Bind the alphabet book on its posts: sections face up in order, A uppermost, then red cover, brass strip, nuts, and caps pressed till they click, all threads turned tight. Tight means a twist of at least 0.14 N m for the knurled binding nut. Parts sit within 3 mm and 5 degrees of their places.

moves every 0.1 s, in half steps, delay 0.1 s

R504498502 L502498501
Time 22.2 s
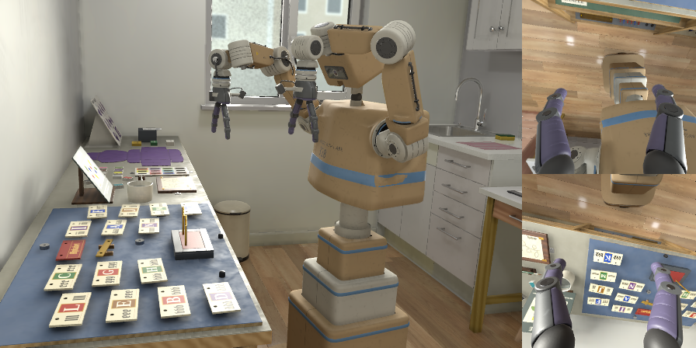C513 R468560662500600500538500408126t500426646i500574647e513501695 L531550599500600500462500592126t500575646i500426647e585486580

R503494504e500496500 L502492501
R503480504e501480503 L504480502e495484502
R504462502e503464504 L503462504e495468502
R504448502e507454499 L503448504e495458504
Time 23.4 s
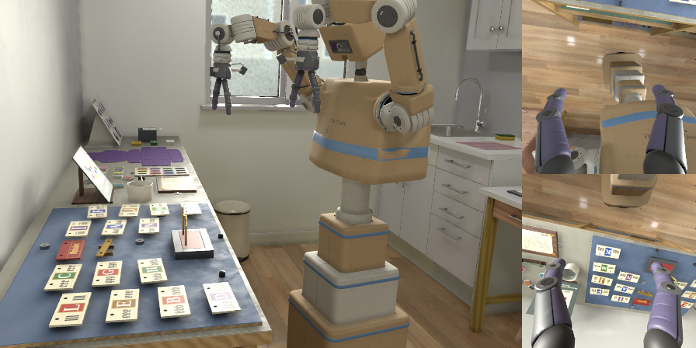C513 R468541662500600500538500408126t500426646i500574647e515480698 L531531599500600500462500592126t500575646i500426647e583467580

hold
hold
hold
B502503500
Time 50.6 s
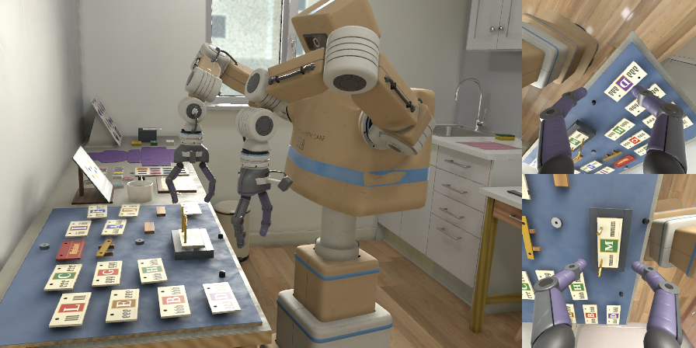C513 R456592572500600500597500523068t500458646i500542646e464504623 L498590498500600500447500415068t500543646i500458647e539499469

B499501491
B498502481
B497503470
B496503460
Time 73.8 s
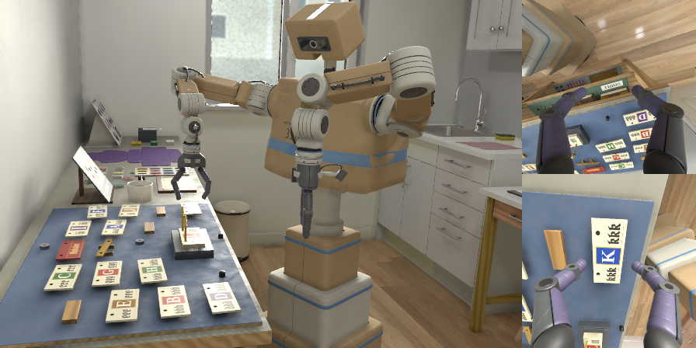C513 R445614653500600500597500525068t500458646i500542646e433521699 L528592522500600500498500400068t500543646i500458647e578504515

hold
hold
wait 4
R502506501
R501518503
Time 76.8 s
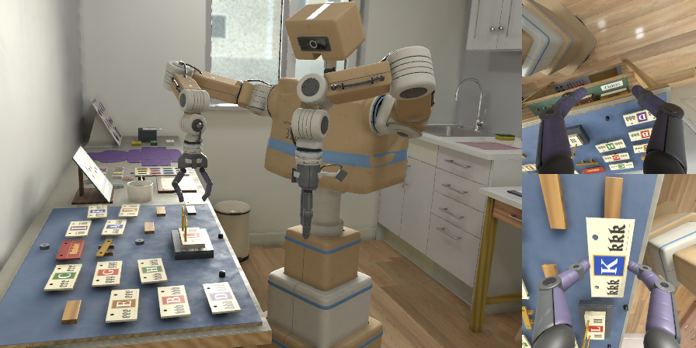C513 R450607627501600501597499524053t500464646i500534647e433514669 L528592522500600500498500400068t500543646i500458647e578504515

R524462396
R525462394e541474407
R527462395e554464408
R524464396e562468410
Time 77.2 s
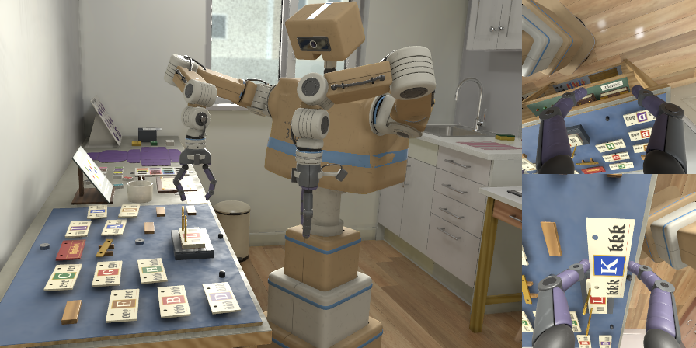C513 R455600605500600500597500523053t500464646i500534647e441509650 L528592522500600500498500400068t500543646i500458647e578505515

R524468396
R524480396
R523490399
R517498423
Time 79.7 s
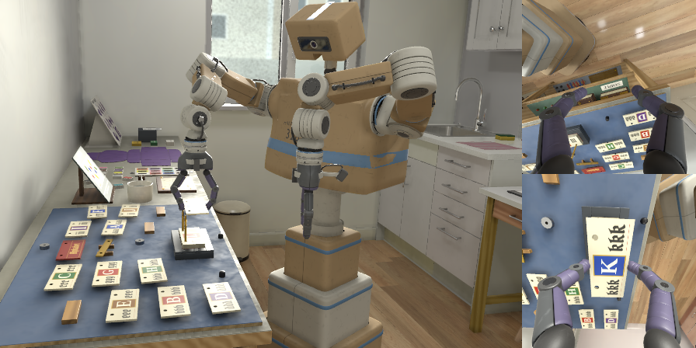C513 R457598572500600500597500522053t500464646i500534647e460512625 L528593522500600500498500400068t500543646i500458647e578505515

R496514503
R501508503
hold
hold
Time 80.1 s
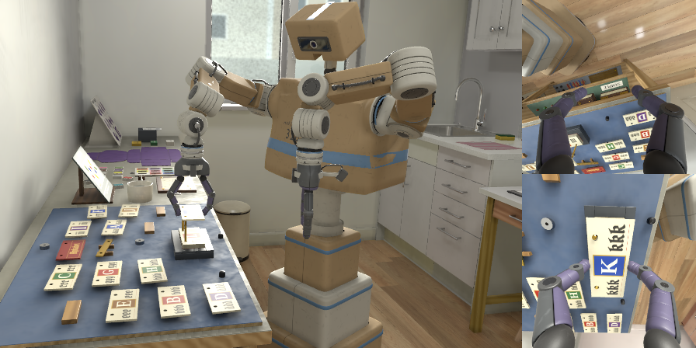C513 R456601572500600500598500521053t500464646i500534647e460514624 L528592522500600500498500400068t500543646i500458647e578505515

hold
R500514504
R500532504
R502550505
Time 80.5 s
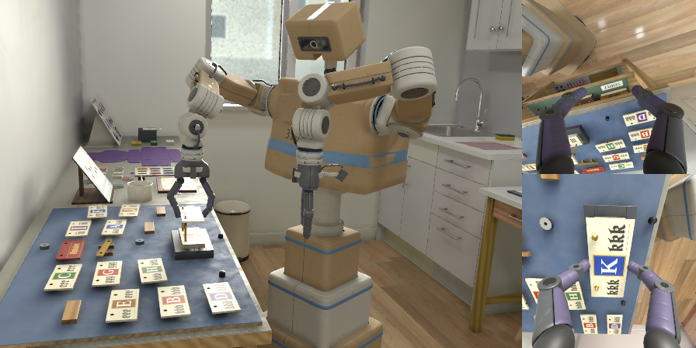C513 R456605572500600500598500521053t500464646i500534647e459516624 L528592522500600500498500400068t500543646i500458647e578505515

R503554504
R503552504
R501538503t500506499i500492498
R500522504t500502500i500497500
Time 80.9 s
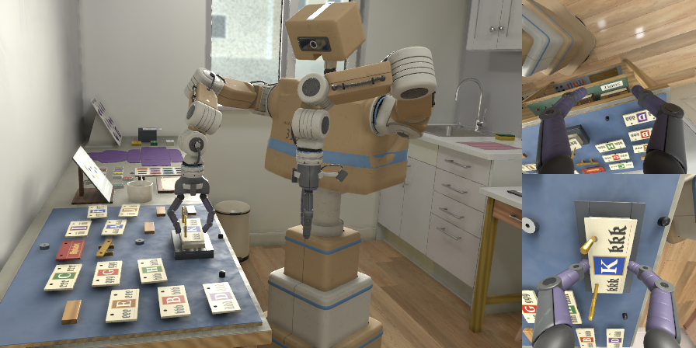C513 R456616572500600500598500522053t500464646i500534646e459523622 L528593522500600500498500400068t500543646i500458647e578505515

R500508504t500499500i500501500
Rt500497500i500503500
Rt500495500i500505500
Rt500493500i500507500
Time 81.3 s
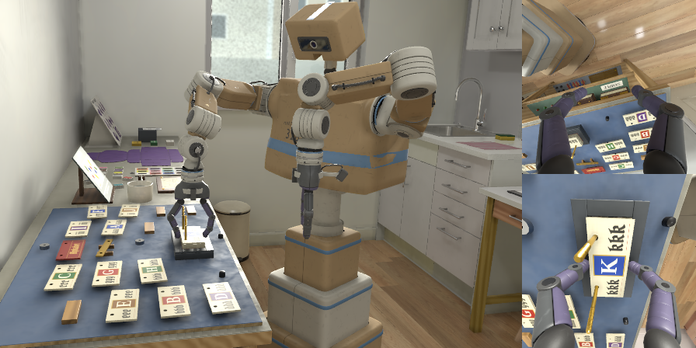C513 R456617572499600500598501522060t500461646i500537647e459524622 L528592522500600500498500400068t500543646i500458647e578505515

Rt500496500i500505500
hold
R500494504
R500482504
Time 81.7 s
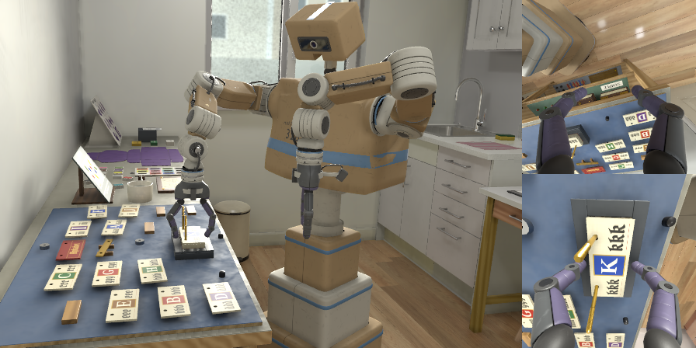C513 R456617572499600500598501521068t500457646i500542647e459524623 L528593522500600500498500400068t500543646i500458647e578505515

R501462503
R501432503
R498410508
R482416527
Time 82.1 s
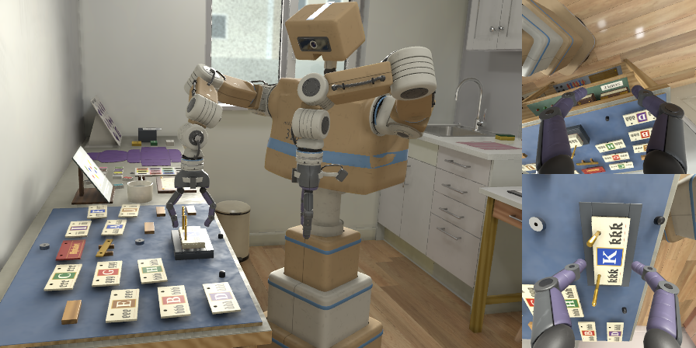C513 R456604572499600499598501521068t500457646i500542647e459516625 L528593522500600500498500400068t500543646i500458647e578505515

R462438548e474450543
R442472569501502498500e453472557
R433504582e442494565
R429520585
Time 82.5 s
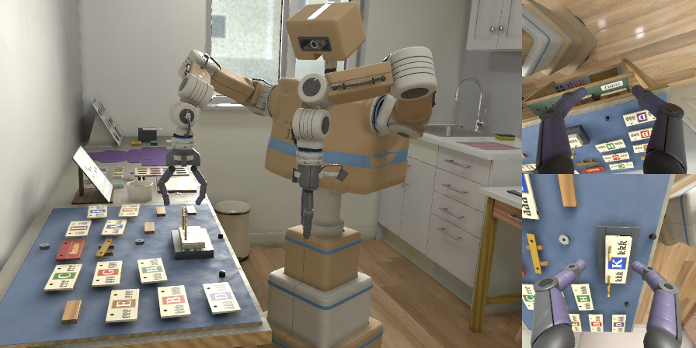C513 R445598584500600499598500521068t500457646i500542647e449509637 L528592522500600500498500400068t500543646i500458647e578505515

R428522587500502500500
R429520585
R429520585
R430520583502502501500
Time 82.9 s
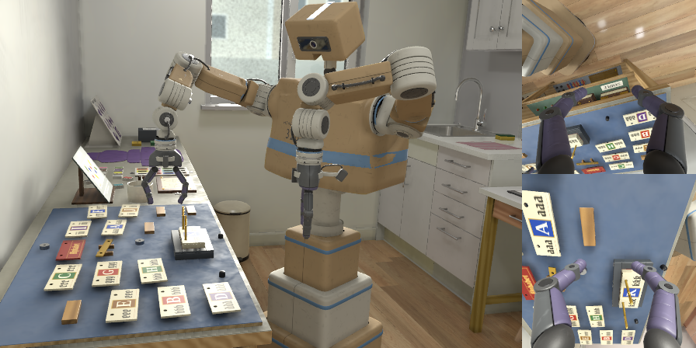C513 R430603602500600499598500520068t500457646i500542647e439511653 L528592522500600500498500400068t500543646i500458647e579505515

R430522583e470524559
R430522583500502500500
R427522584500502500500
R430520583500502500500e482530549
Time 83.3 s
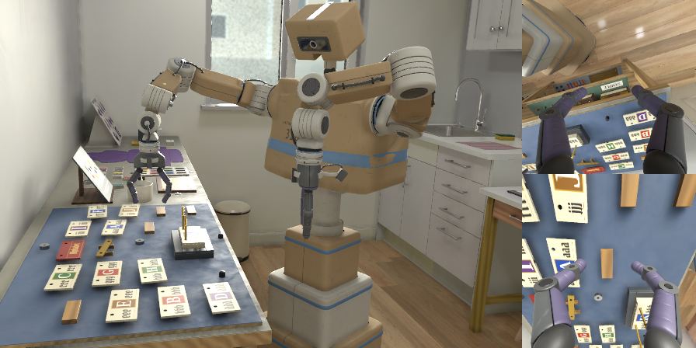C513 R415608619501600499598500518068t500457646i500542647e433515667 L528592522500600500498500400068t500543646i500458647e579505515

R430520583502502501500
R431520581502502501500
R437516574e493526528
R453512557499502502500e494526520
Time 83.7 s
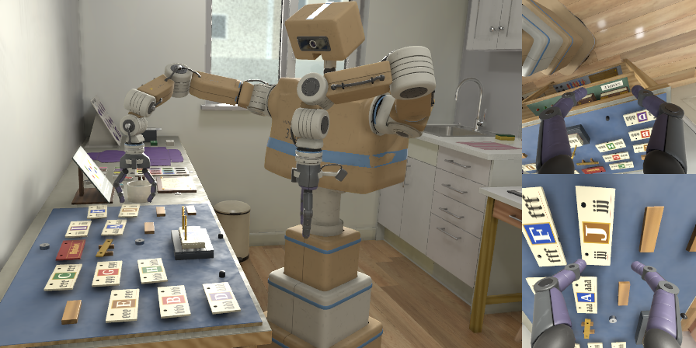C513 R400612636501600500598499517068t500457646i500542647e431521676 L528592522500600500498500400068t500543646i500458647e578505515

R472506537
R488500519
R499498506
R503498499502500501500
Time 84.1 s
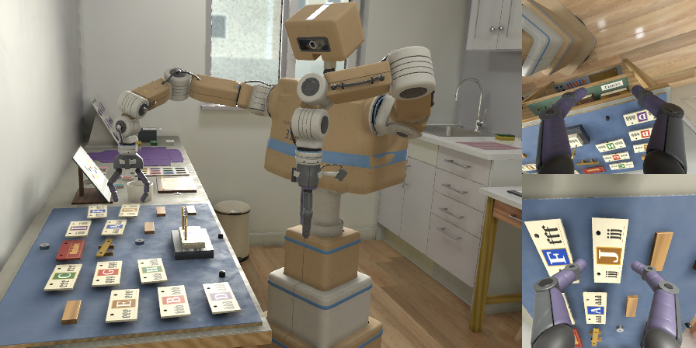C513 R396614642501600499599500517068t500457646i500542647e430522679 L528592522500600500498500400068t500543646i500458647e579505515

hold
hold
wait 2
R504494500
R506494496
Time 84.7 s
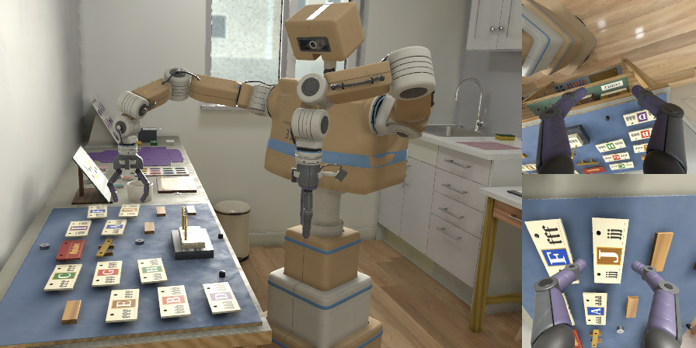C513 R396614641500600500599500517068t500457646i500542647e430522678 L528592522500600500498500400068t500543646i500458647e578505515

hold
hold
hold
R504506502
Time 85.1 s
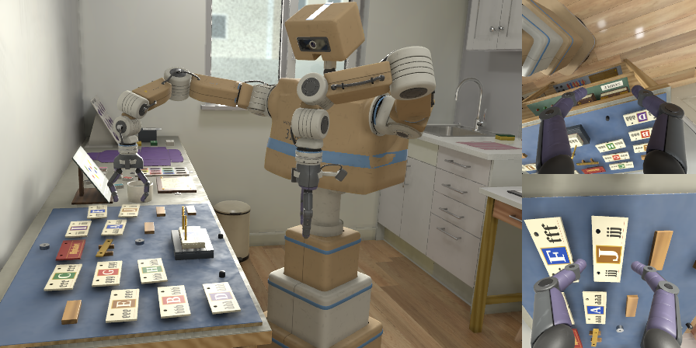C513 R396614641500600500599500517068t500457646i500542647e430522678 L528592522500600500498500400068t500543646i500458647e578505515

R504516502
R502530501500502500500
R503538499e494534490
R503534499
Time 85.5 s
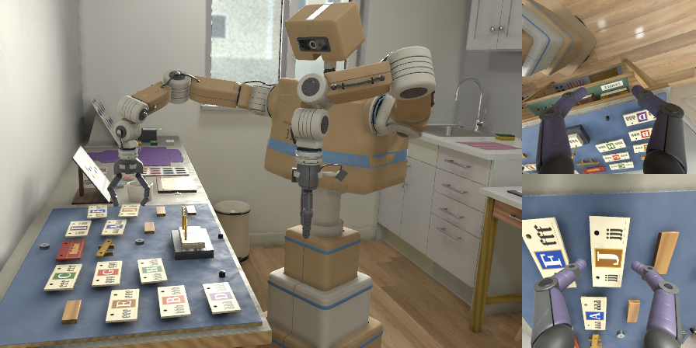C513 R396620641501600500599499516068t500457646i500542647e430527677 L528592522500600500498500400068t500543646i500458647e578505515

R502520501t500506500i500494500
R502508501499500502500t500502500i500498500
R504502500t500505499i500492499
Rt500505500i500495500
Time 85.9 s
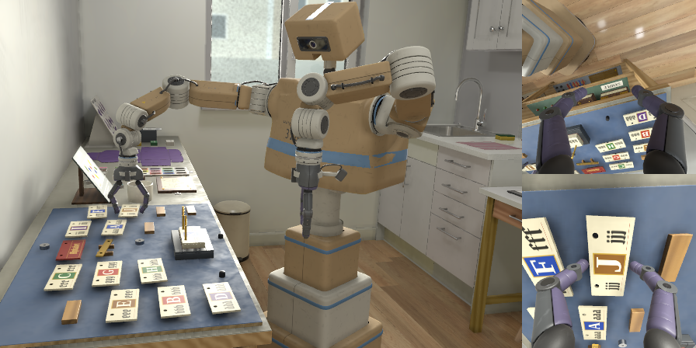C513 R396623641500600500599500516061t500461646i500538646e430529677 L528592522500600500498500400068t500543646i500458647e578505515

Ri500495500
Rt500501500i500500501
Rt500502500i500495500
Rt500506499i500489498
hold
R504494502t500508499i500489498
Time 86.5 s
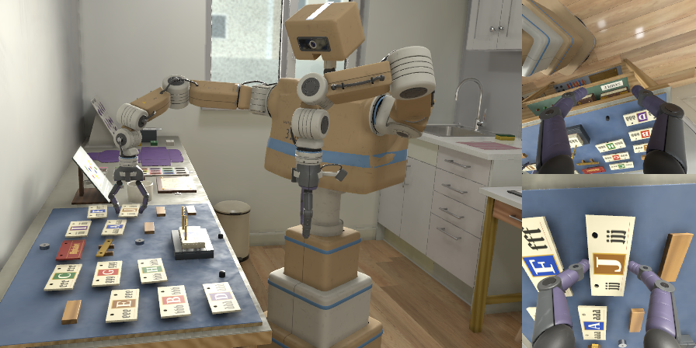C513 R396623640500600500599500516054t500464646i500534646e430529677 L528592522500600500498500400068t500543646i500458647e578505515

R504480502
R506464496
R528450476
R552444452500498500500
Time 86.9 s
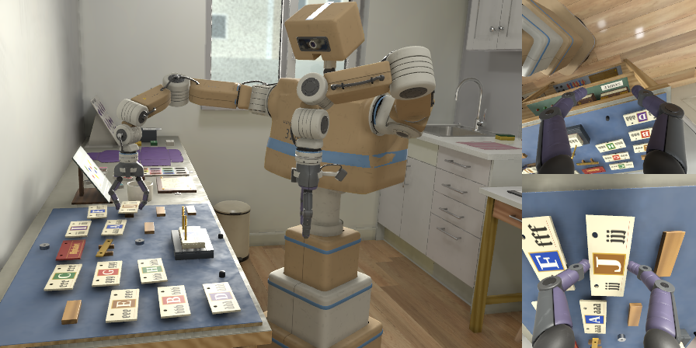C513 R398617639500600500599500516053t500464646i500534646e430526678 L528592522500600500498500400068t500543646i500458647e578505515

R568448434
R576458427502498501500
R578462423e512472441
R581462422501498498500e517466437
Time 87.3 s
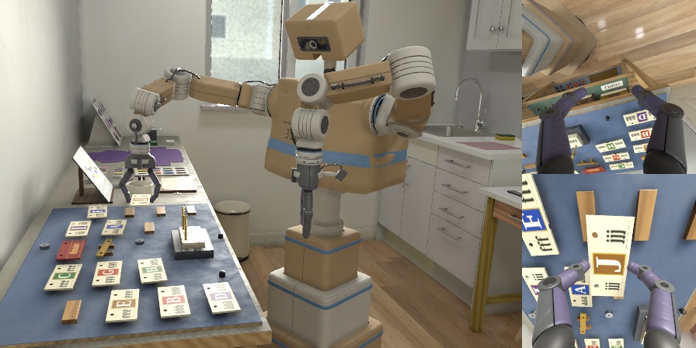C513 R413608623499600500599501517053t500464646i500534646e431520670 L528592522500600500498500400068t500543646i500458647e578505515

R578462423e520470434
R579462426500498500500e527468431
R580462424500496500500e532468429
R580462424e538470427
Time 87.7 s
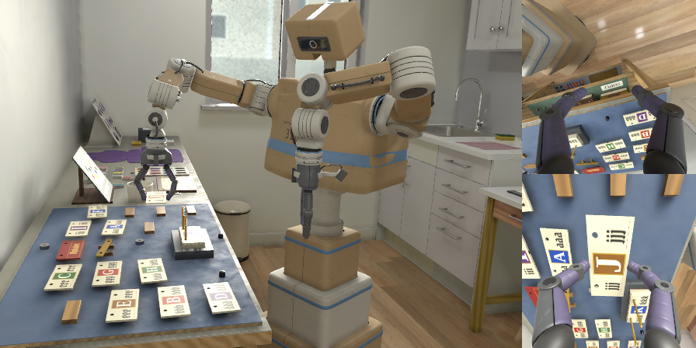C513 R428601607499600501598501519053t500464646i500534646e437513657 L528592522500600500498500400068t500543646i500458647e578505515

R580466424499498497500e543474425
R581470422e548480424
R581478422498498499500e552492421
R581486422500496500500e559498420
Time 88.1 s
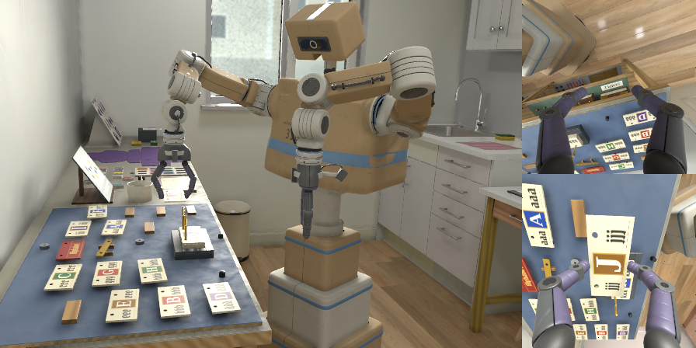C513 R445595590500600500598500520053t500464646i500534646e446508642 L528592522500600500498500400068t500543646i500458647e578505515

R578498423
R576504427
R560506445498498499500
R537504467
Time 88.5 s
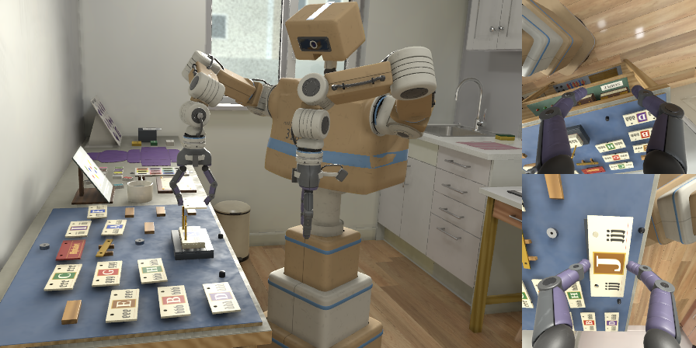C513 R459596575500600501598500522053t500464646i500534646e458510627 L528593522500600500498500400068t500543646i500458647e578505515

R516500486
hold
hold
hold
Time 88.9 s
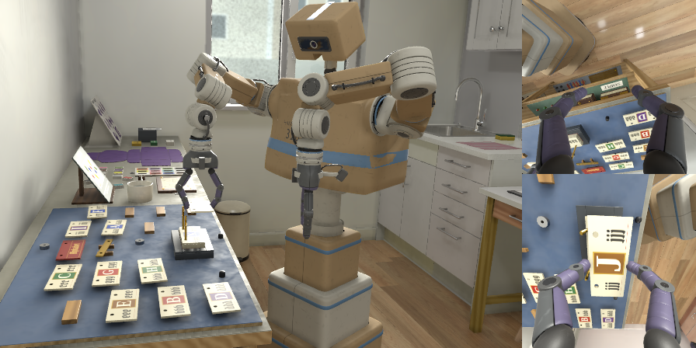C513 R461596572500600501597500522053t500464646i500534646e460511625 L528592522500600500498500400068t500543646i500458647e578504515

hold
hold
R500498504
R498500508
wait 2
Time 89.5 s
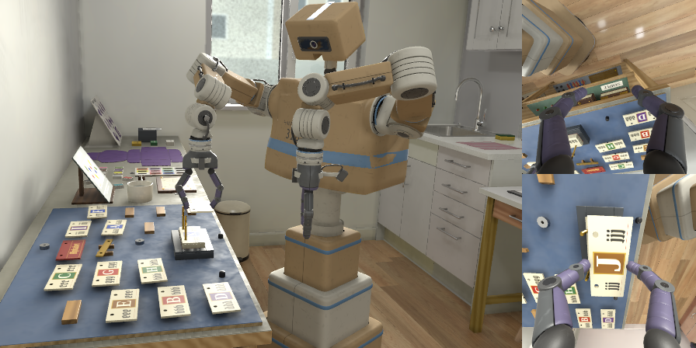C513 R461597573500600500597500522053t500464646i500534646e460511625 L528593522500600500498500400068t500543646i500458647e578505515

hold
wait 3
R489500499504500502500
R479502493508500502500
R477508493508500502500
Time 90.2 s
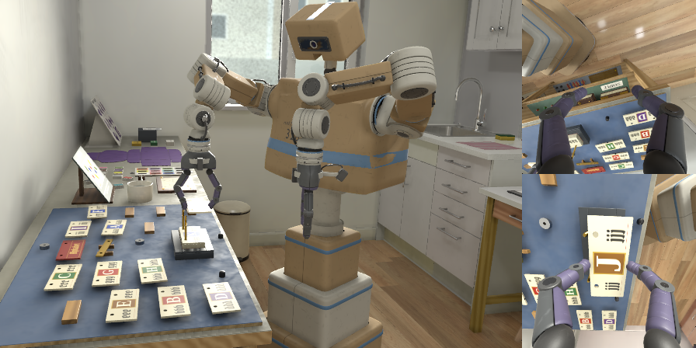C513 R459597572499600503597500522053t500464646i500534646e463512623 L528592522500600500498500400068t500543646i500458647e578505515

R483512494505500503500
R489514499
R496512503
R500508504
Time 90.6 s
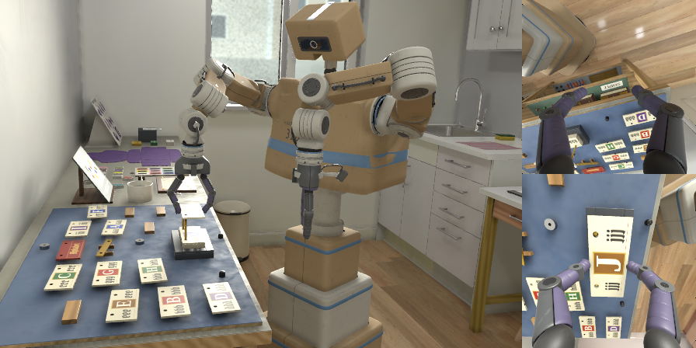C513 R456600571498600506597500522053t500464646i500534646e466515620 L528593522500600500498500400068t500543646i500458647e578504515

R502502505500500500500
hold
hold
R500512504
R500530504
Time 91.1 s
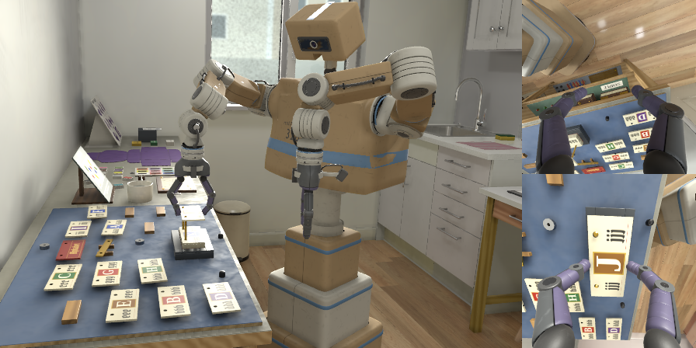C513 R456601571498600506597500522053t500464646i500534646e466516619 L528592522500600500498500400068t500543646i500458647e578504515

R500546504
R502554505
R503550504
R501536503t500506499i500492499
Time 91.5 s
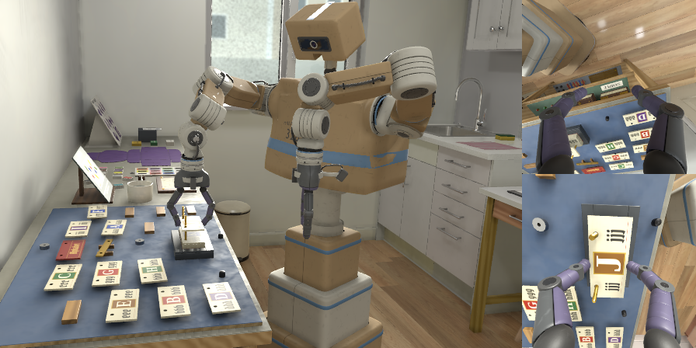C513 R456611571498600507597500522053t500464646i500534646e466523618 L528593522500600500498500400068t500543646i500458647e578505515

R500520504t500502500i500497500
Rt500499500i500501500
R500498504t500497500i500503500
Rt500495500i500505500
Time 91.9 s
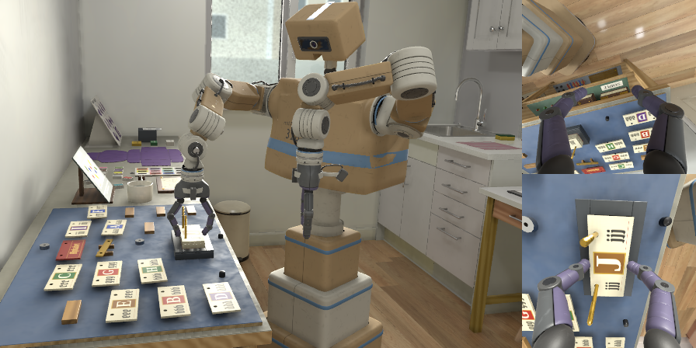C513 R456615571498600506597500522056t500463646i500535647e465525618 L528592522500600500498500400068t500543646i500458647e578504515

Rt500494500i500507500
R502498505t500496500i500505500
hold
R502496505
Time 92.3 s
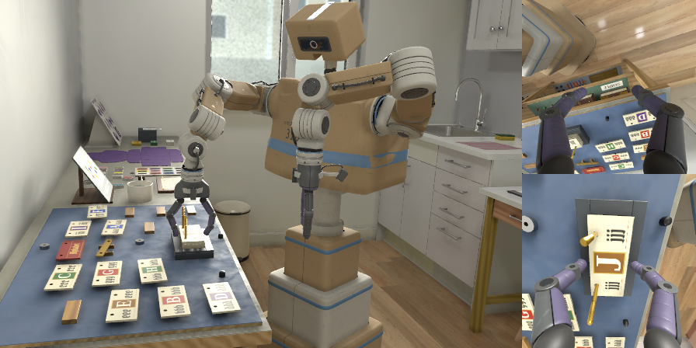C513 R456615571498600506597500522068t500457646i500541647e465525618 L528593522500600500498500400068t500543646i500458647e578505515

R500486504
R500472504
R500448504
R502428505
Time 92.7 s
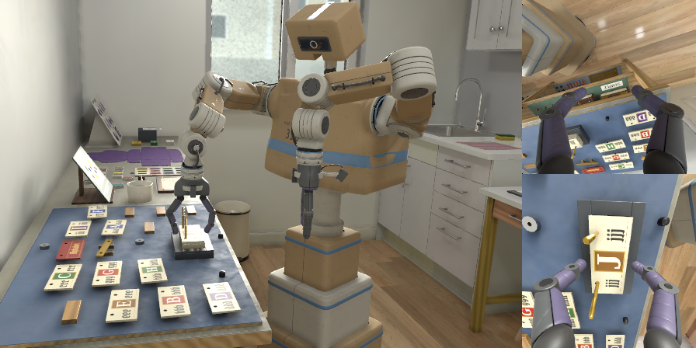C513 R456612571498600506597500522068t500457646i500542647e465521618 L528593522500600500498500400068t500543646i500458647e578505515

R502418505
R502420505
R503438504
R502462505
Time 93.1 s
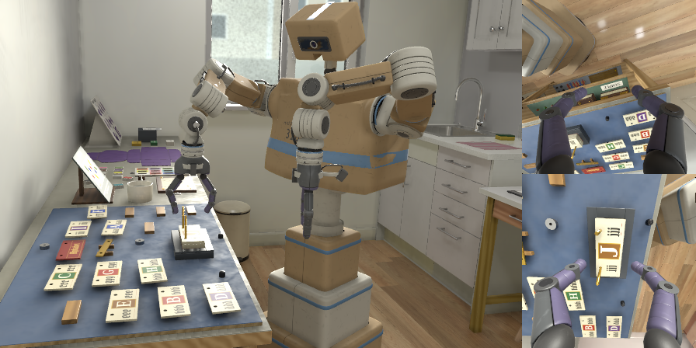C513 R456595570498600506597501522068t500457646i500542647e467512620 L528592522500600500498500400068t500543646i500458647e578504515

R500482504
hold
hold
hold
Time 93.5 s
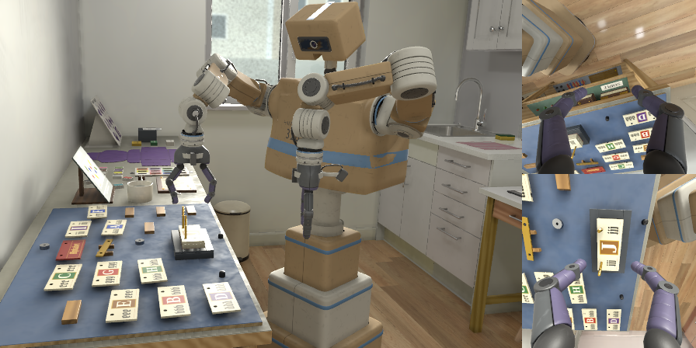C513 R456592570498600506597500522068t500457646i500542647e468511620 L528593522500600500498500400068t500543646i500458647e578505515

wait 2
R503500508
hold
R501498507
hold
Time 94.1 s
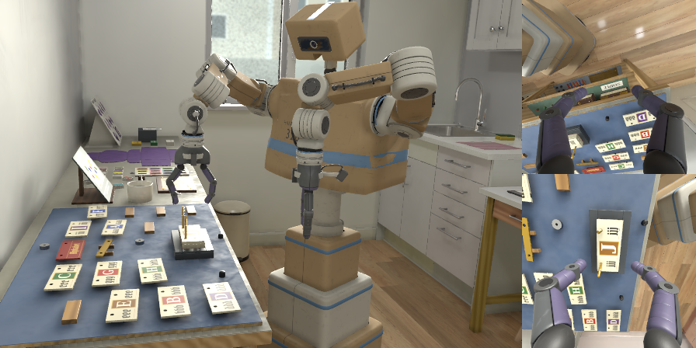C513 R456593571498600506597500522068t500457646i500542647e468511620 L528592522500600500498500400068t500543646i500458647e578505515

hold
B500500505
B500501518
B499502536
B498503552
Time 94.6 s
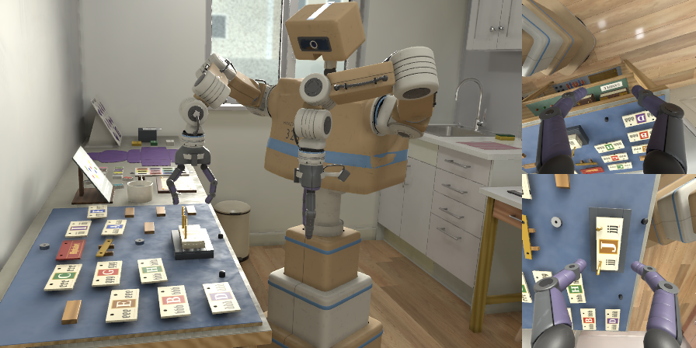C513 R458593567498600506597500526068t500457646i500542647e469511615 L532592521500600500501500400068t500543646i500458647e585505516

B498504561
B498504560
B499503554
B499502538
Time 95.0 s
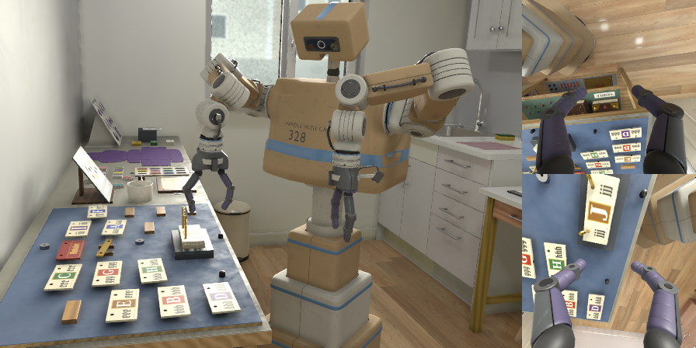C513 R473592551497600506591500542068t500457646i500542647e475511600 L553593518500600500518500402068t500543646i500458647e606505522

B499501520
B500500513
B502499523
B503499541
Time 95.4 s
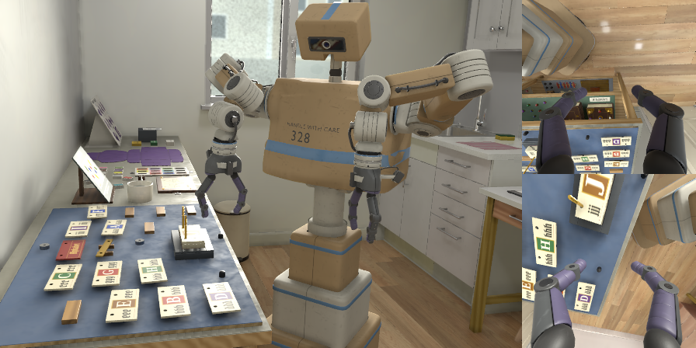C513 R478592546497600506588500548068t500457646i500542647e477511595 L561592518500600500525500403068t500543646i500458647e613504525

B503499554
B503499561
B503499560
B503499550
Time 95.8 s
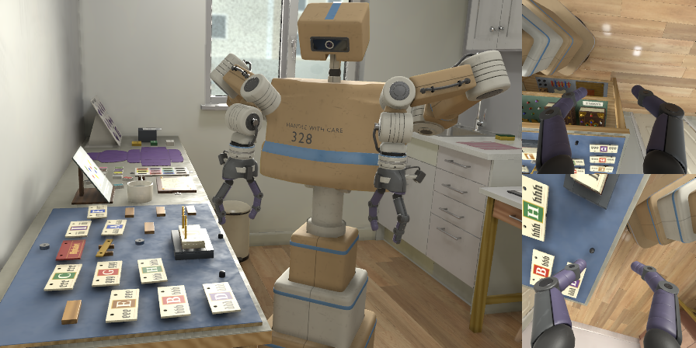C513 R493592533496600505579500561068t500457646i500542647e484511581 L578593519500600500540500408068t500543646i500458647e629505535

B502499534
B501499515
hold
hold
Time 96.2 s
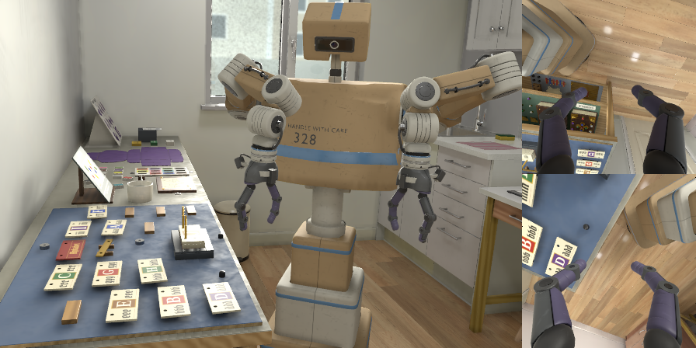C513 R500592528495600505574500567068t500457646i500542647e486511576 L587593521500600500547500412068t500543646i500458647e634504540

hold
hold
R485498512500502500500
R465498520498504499500e456484507
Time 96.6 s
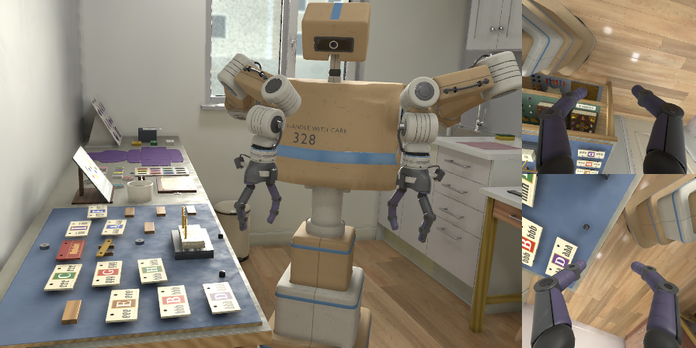C513 R500592528495600505574500567068t500457646i500542647e485511577 L587593521500600500547500412068t500543646i500458647e634505539

R438498533498506499500
R416498545498508499500
R404498552498510499500
R400498554500512500500
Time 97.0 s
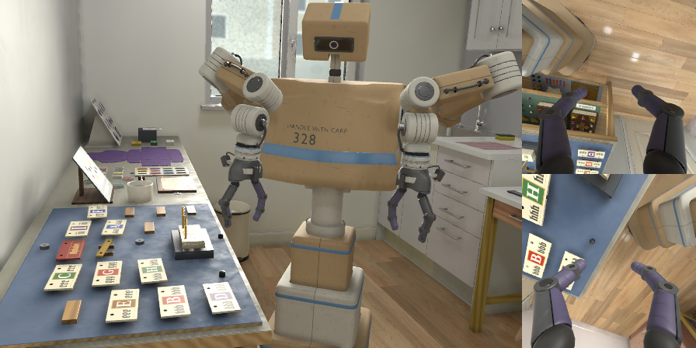C513 R486593535496600503577501564068t500457646i500542647e465506582 L587592521500600500547500412068t500543646i500458647e634505539

R401498553500512500500
R401498553500512500500
R401498553500512500500e424496551
R404500552500510500500e432498553
